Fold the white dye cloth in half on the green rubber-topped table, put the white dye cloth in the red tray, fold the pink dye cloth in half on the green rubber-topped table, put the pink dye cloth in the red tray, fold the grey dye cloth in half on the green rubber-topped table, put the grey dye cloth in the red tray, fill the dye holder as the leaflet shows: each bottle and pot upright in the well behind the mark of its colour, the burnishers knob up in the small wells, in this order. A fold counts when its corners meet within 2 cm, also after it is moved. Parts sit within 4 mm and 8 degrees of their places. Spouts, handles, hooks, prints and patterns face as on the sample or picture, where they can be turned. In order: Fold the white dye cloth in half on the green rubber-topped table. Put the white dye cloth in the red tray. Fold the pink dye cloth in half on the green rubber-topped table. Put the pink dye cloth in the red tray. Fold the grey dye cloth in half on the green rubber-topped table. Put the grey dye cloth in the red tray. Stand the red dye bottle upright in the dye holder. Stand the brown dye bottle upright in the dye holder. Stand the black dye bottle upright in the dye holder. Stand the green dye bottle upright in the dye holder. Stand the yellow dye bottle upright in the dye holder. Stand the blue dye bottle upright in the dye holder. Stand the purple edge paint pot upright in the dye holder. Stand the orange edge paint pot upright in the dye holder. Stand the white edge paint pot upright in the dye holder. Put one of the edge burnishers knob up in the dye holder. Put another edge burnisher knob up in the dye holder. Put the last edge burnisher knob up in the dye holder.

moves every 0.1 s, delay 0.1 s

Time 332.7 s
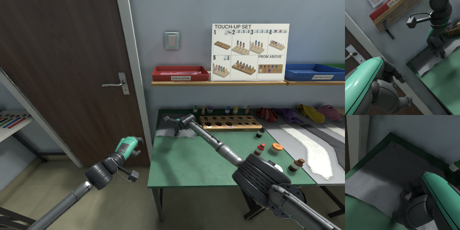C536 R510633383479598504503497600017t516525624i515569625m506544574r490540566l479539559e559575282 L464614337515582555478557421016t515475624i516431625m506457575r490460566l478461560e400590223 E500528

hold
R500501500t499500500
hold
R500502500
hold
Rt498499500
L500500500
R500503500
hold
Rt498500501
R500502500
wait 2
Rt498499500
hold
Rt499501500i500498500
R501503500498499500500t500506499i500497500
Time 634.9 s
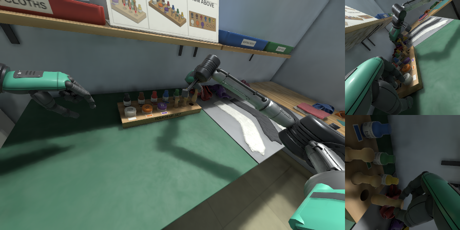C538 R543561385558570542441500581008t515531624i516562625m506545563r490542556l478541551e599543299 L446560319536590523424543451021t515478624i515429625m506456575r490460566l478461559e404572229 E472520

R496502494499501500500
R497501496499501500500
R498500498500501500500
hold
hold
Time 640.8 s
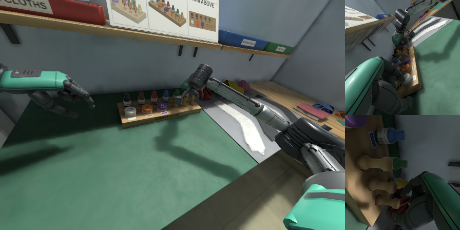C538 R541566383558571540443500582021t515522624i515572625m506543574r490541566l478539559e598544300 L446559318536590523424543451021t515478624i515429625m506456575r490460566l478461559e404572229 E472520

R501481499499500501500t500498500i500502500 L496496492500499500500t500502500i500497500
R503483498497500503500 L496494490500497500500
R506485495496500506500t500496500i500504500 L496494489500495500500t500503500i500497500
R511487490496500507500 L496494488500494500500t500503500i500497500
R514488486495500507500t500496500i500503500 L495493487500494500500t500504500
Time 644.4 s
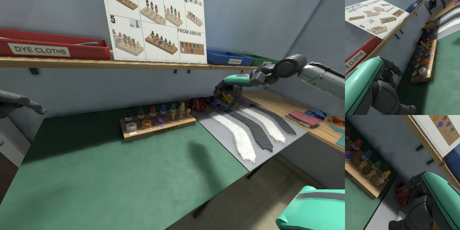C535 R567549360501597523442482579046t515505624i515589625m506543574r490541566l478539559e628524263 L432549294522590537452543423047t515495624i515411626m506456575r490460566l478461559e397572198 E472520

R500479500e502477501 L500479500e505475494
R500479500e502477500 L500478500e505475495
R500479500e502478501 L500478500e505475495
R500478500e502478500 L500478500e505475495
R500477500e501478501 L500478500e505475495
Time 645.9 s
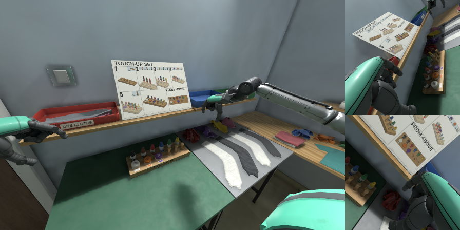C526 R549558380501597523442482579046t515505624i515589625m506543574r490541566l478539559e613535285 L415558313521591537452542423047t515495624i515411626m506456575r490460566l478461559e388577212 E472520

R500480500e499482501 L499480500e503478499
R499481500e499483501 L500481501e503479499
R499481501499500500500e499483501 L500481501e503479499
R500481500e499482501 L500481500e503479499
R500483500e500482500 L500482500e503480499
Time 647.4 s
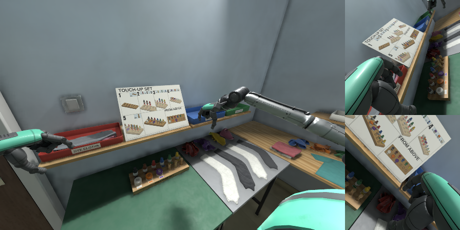C523 R544567386501598522441483579046t515505624i515589625m506543574r490541566l478539559e609542292 L410567317522591536453542422047t515495624i515411626m506456575r490460566l478461559e388581214 E472520

E548513
E578522
E595527
E591526
E566519
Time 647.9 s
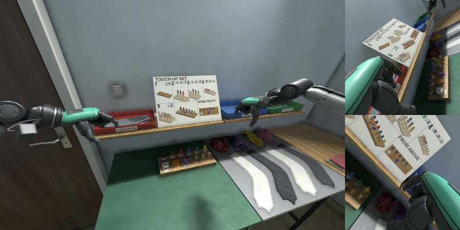C527 R585563373506598521462483591046t515505624i515589625m506543574r490541566l478539559e623538265 L438563339530591529435542436047t515495624i515411626m506456575r490460566l478461559e390577245 E493526

hold
hold
hold
hold
hold
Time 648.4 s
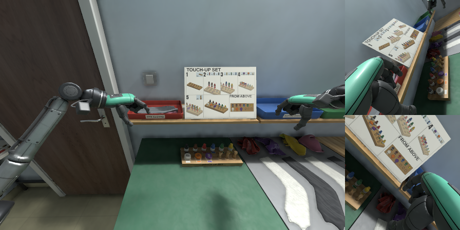C530 R617564347511598519484483597046t515505624i515589625m506543574r490541566l478539559e630539233 L467564349536591522422542453047t515495624i515411626m506456575r490460566l478461559e399578268 E500528

hold
hold
hold
hold
hold
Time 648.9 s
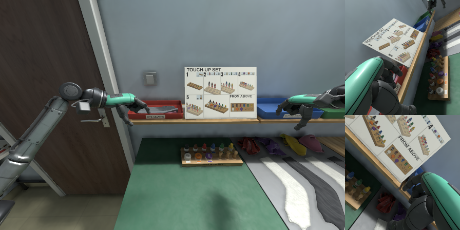C530 R617564347511598519485483597046t515505624i515589625m506543574r490541566l478539559e630539233 L467564349536591522422542453047t515495624i515411626m506456575r490460566l478461559e399578268 E500528

hold
hold
hold
hold
hold
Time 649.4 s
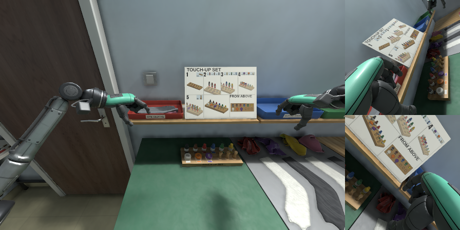C530 R617564347511598519485483597046t515505624i515589625m506543574r490541566l478539559e630539233 L467564349536591522422542453047t515495624i515411626m506456575r490460566l478461559e399578268 E500528

done
